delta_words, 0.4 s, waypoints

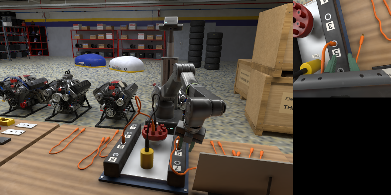R 171 444 737, -6 93 36, 92 19 -34, 32. Base. Camera 577, 0 29 96, 100 -1 0

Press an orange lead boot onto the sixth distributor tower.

R right 31 down 16 away 10 cw 8
